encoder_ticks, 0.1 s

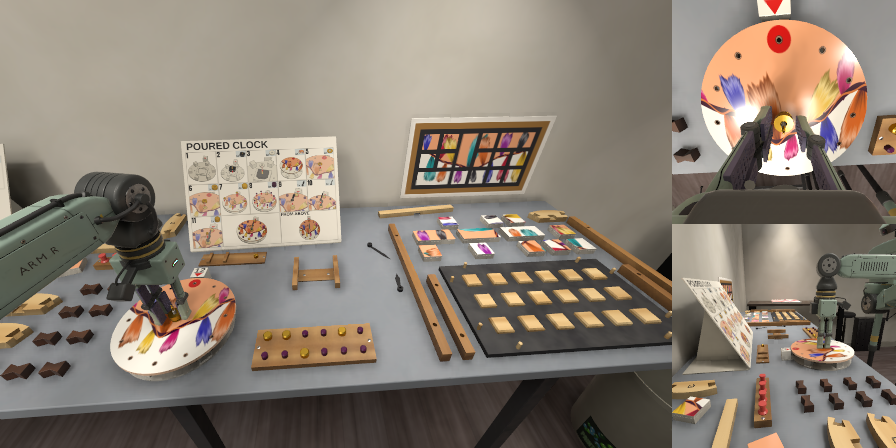R joints -93 109 84 103 -110 -92 -9, 602 305 930, 0 0 -100, -3 -100 0, 30. Torso joints 614. Base. Camera 245 -2 1362, 83 -2 -55, -2 -100 0
989,3292,3004,3216,794,1007,1941,30,614,0,0,2048

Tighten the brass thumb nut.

988,3299,3008,3217,788,1013,1612,30,613,0,0,2048
